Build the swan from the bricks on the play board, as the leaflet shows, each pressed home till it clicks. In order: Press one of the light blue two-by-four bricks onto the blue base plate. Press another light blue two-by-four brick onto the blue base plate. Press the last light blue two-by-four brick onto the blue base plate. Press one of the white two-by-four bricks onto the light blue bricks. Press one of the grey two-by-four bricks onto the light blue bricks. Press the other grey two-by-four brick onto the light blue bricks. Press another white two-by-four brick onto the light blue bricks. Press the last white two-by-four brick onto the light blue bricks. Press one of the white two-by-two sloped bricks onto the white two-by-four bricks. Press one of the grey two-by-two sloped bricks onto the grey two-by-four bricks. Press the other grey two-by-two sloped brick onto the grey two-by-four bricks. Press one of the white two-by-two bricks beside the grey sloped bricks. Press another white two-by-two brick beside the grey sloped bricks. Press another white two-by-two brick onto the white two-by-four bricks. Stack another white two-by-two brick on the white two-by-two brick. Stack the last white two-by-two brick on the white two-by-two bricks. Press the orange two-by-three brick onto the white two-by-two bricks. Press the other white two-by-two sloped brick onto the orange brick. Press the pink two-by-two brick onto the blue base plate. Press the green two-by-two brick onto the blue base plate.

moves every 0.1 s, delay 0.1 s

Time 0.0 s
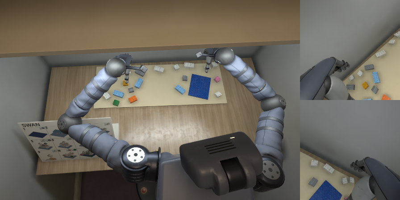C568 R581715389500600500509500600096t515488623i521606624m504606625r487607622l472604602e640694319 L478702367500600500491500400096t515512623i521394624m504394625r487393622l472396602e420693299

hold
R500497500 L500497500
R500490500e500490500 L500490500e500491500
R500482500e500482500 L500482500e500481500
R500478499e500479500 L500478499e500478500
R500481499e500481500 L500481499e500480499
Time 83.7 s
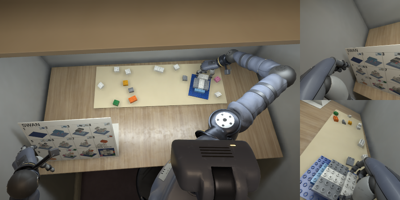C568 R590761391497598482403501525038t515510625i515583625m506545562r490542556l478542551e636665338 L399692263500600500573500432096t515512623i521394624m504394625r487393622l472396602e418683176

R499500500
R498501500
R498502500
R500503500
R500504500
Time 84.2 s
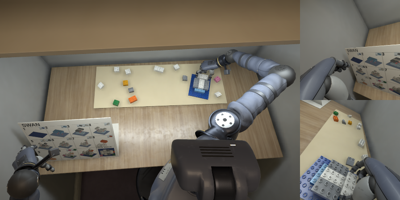C568 R590761391497598482403501525038t515510625i515583625m506545562r490542556l478542551e636666338 L399692264500600500573500432096t515512623i521394624m504394625r487393622l472396602e418683176

R500504500
R500504500
R500505500
R500507499500500499500
R501509498
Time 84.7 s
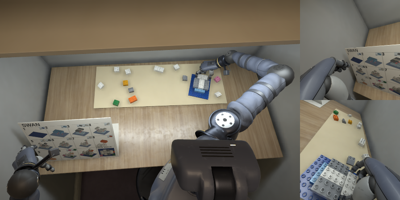C568 R590763391496598482403501525038t515510625i515582625m506545562r490542556l478542551e635666339 L399692263500600500573500432096t515512623i521394624m504394625r487393622l472396602e418683176

R501509498499500499500
hold
hold
R501504499
R501502500500500500500t502524497i502478497r500501500
R500501500t500508500i500492500r500501500
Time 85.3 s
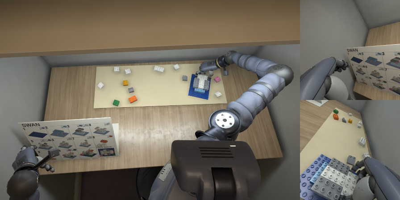C568 R590764391497598482403502525038t515510625i515583625m506545562r490542556l478542551e635666340 L399692263500600500573500432096t515512623i521394624m504394625r487393622l472396602e418683176

R500500500t500499500i500501500r500499500
Rt500498500i500502500r500499500
R501500501t500498500i500503500
R500499501t500497500i500504500
R500497500t500494500i500506500m500499505r500498503l501498503
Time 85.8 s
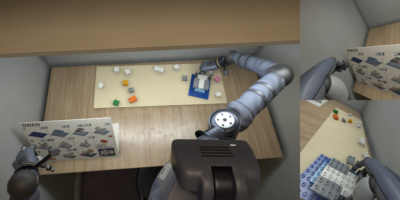C568 R590763391497598482403502525043t515507625i515586626m506545562r490542556l478542551e635666339 L399692264500600500573500432096t515512623i521394624m504394625r487393622l472396602e418684176

R500490499t500496500i500504500m500499506r500499506l500499503
R498483500501500500500m500500507r500499505l501498506
R487483503504500499500m500500506l500499503
R473486506507501499500t500497500i499503500m500500505r500501504l501498503
R460492510510501498500l501499503
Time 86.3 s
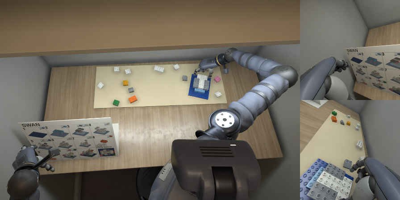C568 R586757392498599486403501526050t515503625i515591626m506544572r490540562l478540556e637664337 L400692263500600500573500432096t515512623i521394624m504394625r487393622l472396602e418683176

R452498512512501497500i500502500m500500502r500500502
R449501513513501497500r500500502
R450500513513501497500r500499501l500500501
R452500512513502497500
R453500511512502497500
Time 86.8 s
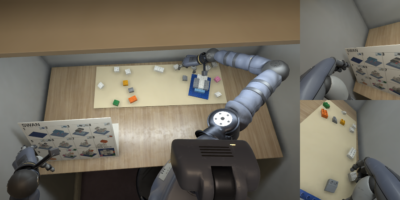C568 R560756401504600509404501528054t515500625i515593626m506544574r490540566l479539559e631665344 L399692264500600500573500432096t515512623i521394624m504394625r487393622l472396602e418683176

R452500511512501497500
R452500512513501497500
R452501513513502497500
R451500514513502497500
R456501513512502497500
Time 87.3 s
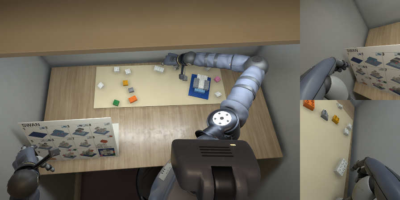C568 R534756408511595530405501531054t515500625i515593626m506544574r490540566l479539559e619674355 L399692264500600500573500432096t515512623i521394624m504394625r487393622l472396602e418683176

R465505510510501498500e471514514
R480510506506501499500
R493514502
R501513500
R501506500
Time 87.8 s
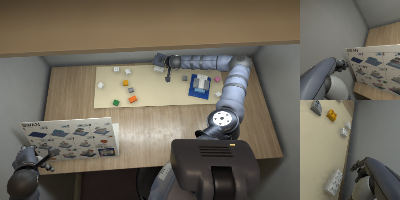C568 R522761412514590541405500532054t515500625i515593626m506544574r490540566l479539559e606682361 L399692264500600500573500432096t515512623i521394624m504394625r487393622l472396602e418683176

hold
hold
R500506499
R500513499501499499500t500503500i500497500
R499516499i500496500
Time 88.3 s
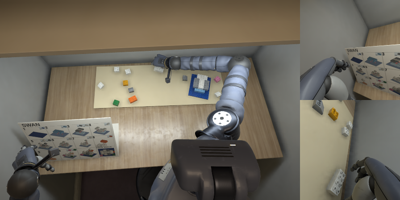C568 R522763412514590541405500532054t515500625i515593626m506544574r490540566l479539559e606683361 L399692263500600500573500432096t515512623i521394624m504394625r487393622l472396602e418683176

R500515500500500500500t500503500i500496500
R500512500t500503500i500496500
R500507499t500503500i500496500
R500503499t500503500i500496500
R500501500t500503500i500496500
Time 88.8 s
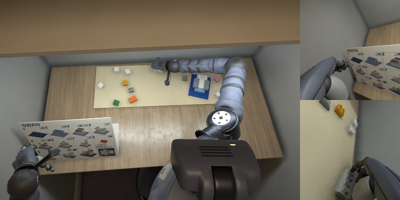C568 R522770412514590541405500532045t515505625i515586626m506544574r490540566l479539559e603686362 L399692264500600500573500432096t515512623i521394624m504394625r487393622l472396602e418683176

Rt500503500i500496500
Rt500503500i500496500
R501498500t500499500i500501500
R501490500t501509500i501490500m500500499r500500499l500501499
R502481499t501521498i501478497m500500497r500500497l501501498
R509474494t502531496i503470494l501500497
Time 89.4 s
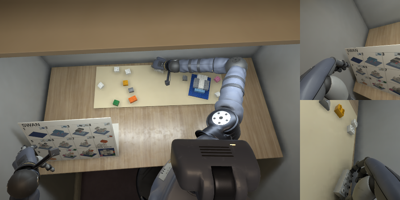C568 R522768412514590541405500532041t515507625i515583626m506544574r490540565l479539559e604685361 L399692264500600500573500432096t515512623i521394624m504394625r487393622l472396602e418683176

R517470488t502530495m500500497r500500497l501500497
R529473481t502532494i503469493m500500497r500500497
R539481475m500500497r500500497l500500498
R545489472m500500497r500500497l500500498
R546494471
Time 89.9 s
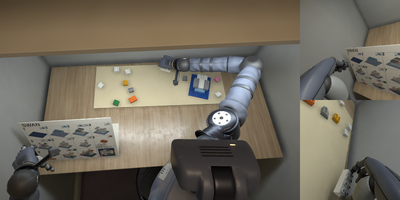C568 R534755404514590542405500532038t515509624i515581626m506544569r490540561l479539555e618675355 L399692264500600500573500432096t515512623i521394624m504394625r487393622l472396602e418683176

R546498470499499500500m500500497r500501497l500501498
R546500471499498500500e530474470
R546501471500498500500m500500497l500501498
R546500471500498500500
R546500470499497500500m500501498r500501499l500501499
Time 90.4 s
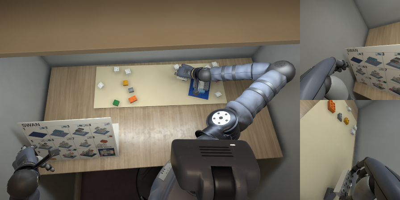C568 R558753388513590542404500530038t515509624i515581625m506544565r490541557l479540552e635661339 L399692264500600500573500432096t515512623i521394624m504394625r487393622l472396602e418684176

R545500471
R540502474500498499500
R534503479500498499500t501531495r499502499
R524506485
R515508491
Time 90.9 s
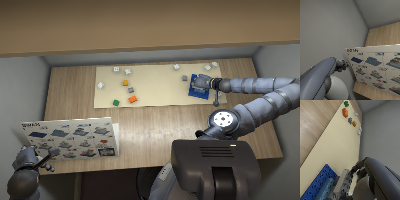C568 R580753372511590543403500525039t515509624i515581625m506545563r490542556l478541551e646653317 L399692263500600500573500432096t515512623i521394624m504394625r487393622l472396602e418684176

R507506496
hold
hold
hold
R499500500495498502500
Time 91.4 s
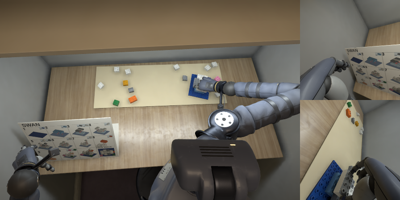C568 R584756370512590542403501525039t515509625i515581625m506545563r490543556l478541551e648655313 L399692264500600500573500432096t515512623i521394624m504394625r487393622l472396602e418684176

R499502500490497504500
R499507501
R499512501497500501500
R500512501
R501510500
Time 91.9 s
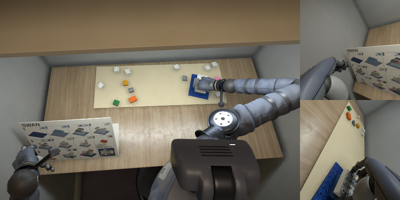C568 R584760370507594533403499523039t515509625i515581625m506545563r490543556l478541551e646654318 L399692264500600500573500432096t515512623i521394624m504394625r487393622l472396602e418684176

R500507500
R500505500
R500505500
R500505500
R501507500500500499500
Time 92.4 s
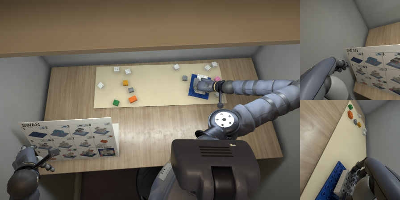C568 R584763370507594534403499523039t514509624i514581625m506545563r490543556l478541551e646658318 L399692263500600500573500432096t515512623i521394624m504394625r487393622l472396602e418684176

R501509501
hold
hold
hold
R501503501
R500501500t502524497i504477496
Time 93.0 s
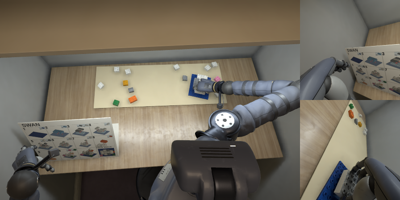C568 R584764370508594534403499523039t513509624i514581625m506545563r490543556l478541551e646659319 L399692263500600500573500432096t515512623i521394624m504394625r487393622l472396602e418684176

R500500500t500508500i501492500
R500499500t500499500i500501500
Rt499498500i499502500
Rt500497500i500503500
R500499500t500497500i500503500
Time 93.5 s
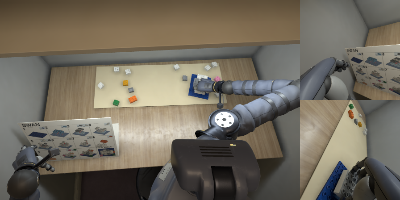C568 R584763370508594534403500523043t514506624i513583625m506545563r490543556l478541551e646658319 L399692264500600500573500432096t515512623i521394624m504394625r487393622l472396602e418684176

R500497500t501495500i501508500m500499505r500498504l500500503
R500490500t501497500i501506500m500499506r500499504l500499503
R497483500t501499500m500500506r500498507l501498506
R485483501499502501500m500500506r500500504
R470487502498503501500t500503500i500497500m500500506r500499506l501499505
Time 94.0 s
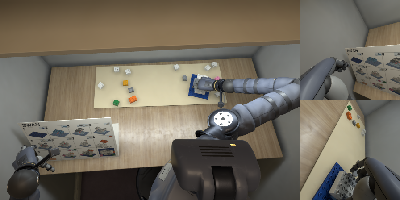C568 R583758370508594533403500523050t515502625i515591625m506544569r490541562l478540556e646654319 L399692264500600500573500432096t515512623i521394624m504394625r487393622l472396602e418684176

R456493503498504501500t500511500i500489500
R449498504497505501500t500511500i500489500
R446500504497506501500t500506500i500501500
R446500503497506501500t501507499i501493499m500500499r500500499l500500499
R446499503497506501500t500501500i500496500m500499500r501500500l500500499
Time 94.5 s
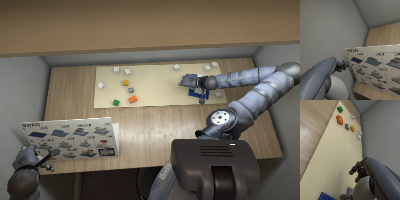C568 R557756372509596528405499533036t515512625i515583626m506544575r490540566l479539560e637656335 L399692264500600500573500432096t515512623i521394624m504394625r487393622l472396602e418684176

R446499503497505501500t500502500i500496500r501500500l501500500
R446500503497505501500t501510499i501490499m500500499r500500499l500500499
R445500504497506501500t500501500i501500500m500501500r499500500l500500501
R445499504497506502500i500503500
R446499503497505502500m500500501l500500501
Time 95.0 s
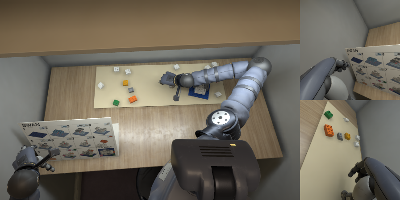C568 R528756374509597520410500543025t515519624i516574625m506544574r490540566l479539559e621674353 L399692264500600500573500432096t515512623i521394624m504394625r487393622l472396602e418684176

R447499503497505502500e454522521
R447500503497506501500
R446499504498506502500
R446500503498505502500
R446500504497505502500
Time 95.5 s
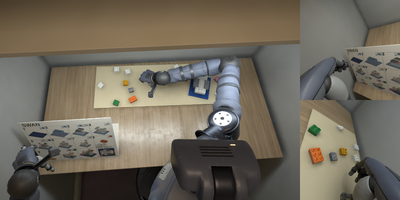C568 R498756376508599514414500552030t515516624i515578625m506544575r490540566l478539560e596687364 L399692264500600500573500432096t515512623i521394624m504394625r487393622l472396602e418683176

R446499504497506502500
R447500503498506502500
R447499503498506502500e449508498
R447500503498505503500e449506495
R446500503498505503500e449506491
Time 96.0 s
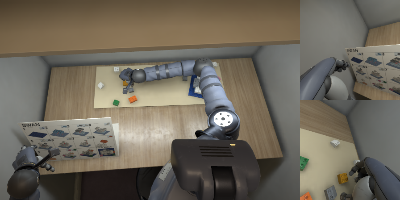C568 R469756379506600507421501561030t515516624i515578625m506544575r490540566l478539560e568694366 L399692264500600500573500432096t515512623i521394624m504394625r487393622l472396602e418683176

R447500503497506502500e448505487
R447499504498506502500e448504483
R447500504498505503500e448501480
R448501503498505503500
R456502503499505503500
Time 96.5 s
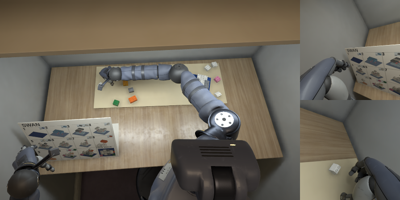C568 R439756381503600501427501569030t515516624i515578625m506544575r490540566l478539560e539696359 L399692264500600500573500432096t515512623i521394624m504394625r487393622l472396602e418684176

R467505502499504502500
R482511502
R495515502
R501511501501500501500
R501504501
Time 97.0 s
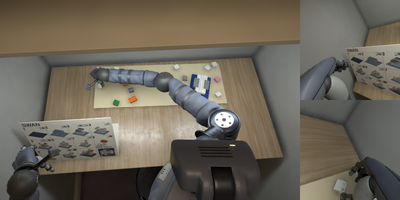C568 R427761382501600500430501572030t515516624i515578625m506544575r490540566l478539560e522697348 L399692263500600500573500432096t515512623i521394624m504394625r487393622l472396602e418684176

hold
hold
R501507500
R502515501t500506500i500496500
R502517500i500495500
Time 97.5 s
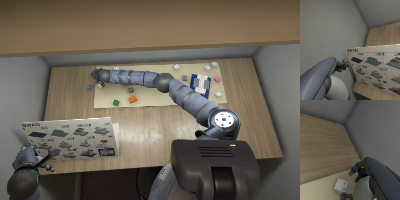C568 R427764382500600500430500572030t515516624i515578625m506544575r490540566l478539560e522698348 L399692263500600500573500432096t515512623i521394624m504394625r487393622l472396602e418684176

R500514500t500506500
R500512500t500504500i500496500
R500508500t500504500i500496500
Rt500504500i500496500
Rt500504500i500496500
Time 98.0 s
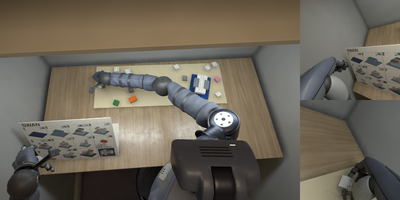C568 R428770382500600500430500572018t515524624i515571625m506544575r490540566l478539560e520701345 L399692263500600500573500432096t515512623i521394624m504394625r487393622l472396602e418684176

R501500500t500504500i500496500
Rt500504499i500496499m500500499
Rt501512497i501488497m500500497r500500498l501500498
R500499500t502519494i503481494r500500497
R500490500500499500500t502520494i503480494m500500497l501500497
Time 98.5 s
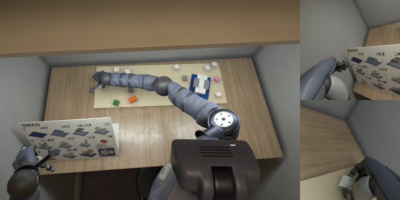C568 R428770382500600500430500572014t515527624i515569625m506544573r490540565l479539559e521701345 L399692264500600500573500432096t515512623i521394624m504394625r487393622l472396602e418684176

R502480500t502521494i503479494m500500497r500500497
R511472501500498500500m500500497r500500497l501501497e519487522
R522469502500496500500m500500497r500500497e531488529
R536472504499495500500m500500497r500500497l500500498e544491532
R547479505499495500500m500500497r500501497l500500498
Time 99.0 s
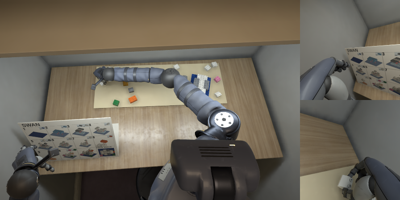C568 R434758382500600501427499569014t515527624i516568625m507544568r490540560l479540555e529697354 L399692263500600500573500432096t515512623i521394624m504394625r487393622l472396602e418683176

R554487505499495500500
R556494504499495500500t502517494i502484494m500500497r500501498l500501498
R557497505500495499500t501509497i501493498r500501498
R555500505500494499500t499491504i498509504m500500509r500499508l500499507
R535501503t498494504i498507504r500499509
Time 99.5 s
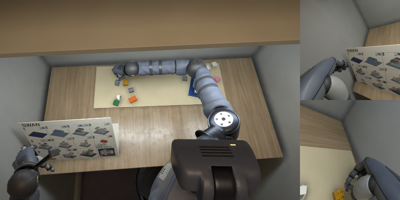C568 R463752385500600501421499562000t516542621i518553622m507544564r490541557l478541552e560695366 L399692264500600500573500432096t515512623i521394624m504394625r487393622l472396602e418683176

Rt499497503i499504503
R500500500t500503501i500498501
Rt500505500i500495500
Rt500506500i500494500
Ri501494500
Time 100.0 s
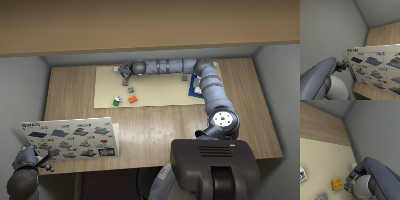C568 R469752385500600500420500560000t515540625i516556626m507544574r490540566l478539560e569694367 L399692263500600500573500432096t515512623i521394624m504394625r487393622l472396602e418683176

R500500498500501500500t500492500i500505500
R497500491500503500500t500483499i499514499
R493500482501506500500t500476499i499523499
R490500474501510500500
R488500467501513500500
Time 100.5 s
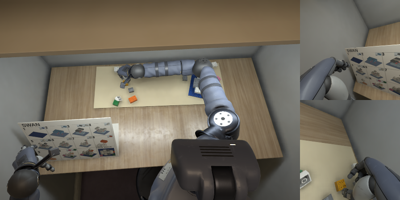C568 R467752380500600501424499565020t515522624i516572625m507544574r490540566l478539560e567695366 L399692264500600500573500432096t515512623i521394624m504394625r487393622l472396602e418683176

R485502462501515500500
R484504460501515500500
R486508464501514500500e469512488
R489512472501512500500
R494513483501509500500
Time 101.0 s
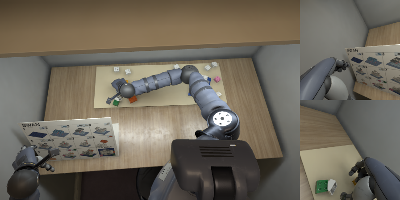C568 R459755361500600503444498583029t515516624i515578625m507544574r490540566l478539560e553702361 L399692263500600500573500432096t515512623i521394624m504394625r487393622l472396602e418683176

R498513492500505500500
R499507497500502500500
R500502499
hold
hold
R501507501
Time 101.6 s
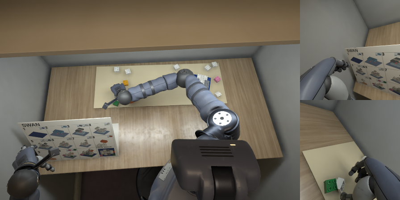C568 R458759357500600503450497586030t515516624i515578625m507544574r490540566l478539560e548706358 L399692264500600500573500432096t515512623i521394624m504394625r487393622l472396602e418683176

R501515501t500503500i500497500
R501517501t500505500
R500515500t500503500
R500512499t500504500i500496500r500500499
R500507500t500499500i499500500r499500500
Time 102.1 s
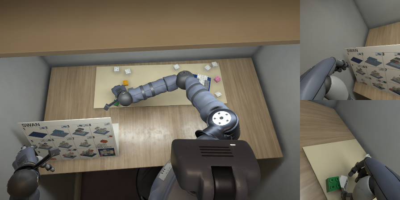C568 R458766357500600503450498586024t515520624i516575625m507544574r490540566l478539560e548708357 L399692264500600500573500432096t515512623i521394624m504394625r487393622l472396602e418683176

R500503500r500500501
Ri500501500r500500501
hold
R501500500t500503500i500496500
Rt500504500i500495500
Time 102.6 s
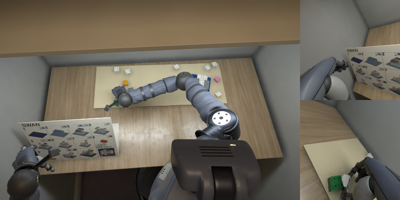C568 R458768357500600503450497586025t515519624i515574625m507544574r490540567l478539560e548709356 L399692264500600500573500432096t515512623i521394624m504394625r487393622l472396602e418683176

Rt500504500i500495500
R500500500t500503500i500495500
Rt500503500i500495500
Rt500503500i500498500
Ri500496499r500500499
